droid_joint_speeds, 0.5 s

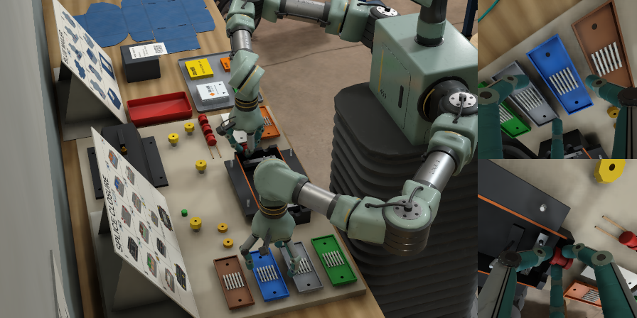R joints 103 29 -110 112 -112 91 -36, 449 -125 73, 0 -6 -100, -3 -100 6, 18, tips 0 -16 145, 15 7 145, -17 8 145. L joints 86 50 -85 100 -129 113 13, 502 287 78, 0 0 -100, 100 0 0, 90, tips 0 53 147, 46 -26 146, -46 -26 146. Torso joints 318. Base. Camera 851 1388 1291, -19 -76 -62, -96 26 -2

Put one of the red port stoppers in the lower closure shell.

[-0.02, 0.00, -0.01, -0.01, -0.01, -0.01, 0.00, 0.84, 0.000, -0.015, 0.001, 0.011, 0.007, 0.002, -0.010, 0.007, 0.003, 0.00, -0.01, 0.00, -0.01, 0.00, 0.00, -0.01, 0.36, 0.000, 0.000, 0.000, 0.000, 0.000, 0.000, 0.000, 0.000, 0.000, 0.000, 0.000, 0.000, 0.000]
